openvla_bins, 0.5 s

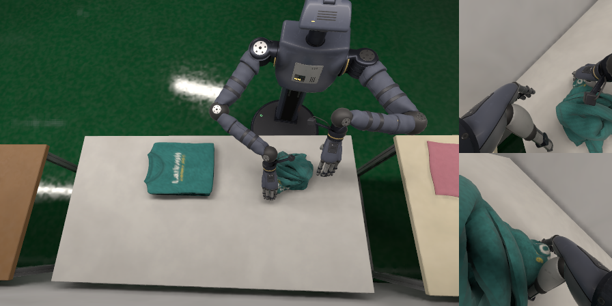R 214 169 1298, 6 34 94, 7 94 -35, 96, tips 15 -12 123, 21 106 124, 4 106 125, -13 107 122, -28 104 102. L 388 32 1088, 6 34 94, 19 -93 32, 96, tips 15 12 123, 21 -106 124, 4 -106 125, -13 -107 122, -28 -104 102. Base. Camera 2107, -6 -34 -94

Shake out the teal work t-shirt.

128 129 131 128 128 128 255 128 128 128 128 128 128 128 128 128 128 128 128 128 128 128 128 128 128 128 128 128 255 128 128 128 128 128 128 128 128 128 128 128 128 128 128 128 128 128 128
